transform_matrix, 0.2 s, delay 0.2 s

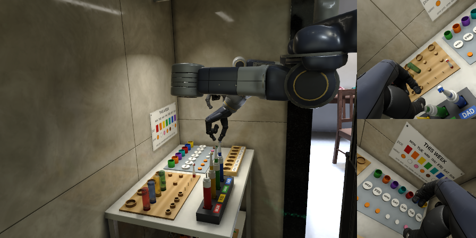R 442 -419 304, 0 0 -100, 100 -1 0, 50, tips 15 15 124, 23 79 125, 7 79 125, -10 40 66, -21 39 60. L 374 -102 235, 0 1 -100, -100 4 0, 1, tips 16 -35 122, 17 -58 123, 6 -44 72, -10 -40 64, -21 -39 57. Base. Camera 154 843 545, 36 -90 -23, -93 -36 -6
right matrix: 0.013 1.000 -0.002 0.442 1.000 -0.013 0.003 -0.419 0.003 -0.002 -1.000 0.304; gripper: 0.050; thumb: 0.015 0.015 0.124; index: 0.023 0.079 0.125; middle: 0.007 0.079 0.125; ring: -0.010 0.040 0.066; little: -0.021 0.039 0.060
left matrix: -0.039 -0.999 0.002 0.374 -0.999 0.039 0.005 -0.102 -0.005 -0.002 -1.000 0.235; gripper: 0.001; thumb: 0.016 -0.035 0.122; index: 0.017 -0.058 0.123; middle: 0.006 -0.044 0.072; ring: -0.010 -0.040 0.064; little: -0.021 -0.039 0.057
base: 0.000 0.000 0.000

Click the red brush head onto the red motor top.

right matrix: 0.014 1.000 -0.002 0.441 1.000 -0.014 0.004 -0.420 0.004 -0.002 -1.000 0.304; thumb: 0.015 0.014 0.124; ring: -0.010 0.040 0.065; little: -0.022 0.040 0.059
left matrix: -0.017 -1.000 -0.002 0.453 -1.000 0.017 0.002 -0.158 -0.002 0.002 -1.000 0.203; gripper: 0.013; thumb: 0.015 -0.027 0.124; index: 0.015 -0.067 0.125; middle: 0.006 -0.044 0.074; ring: -0.010 -0.040 0.066; little: -0.021 -0.039 0.059
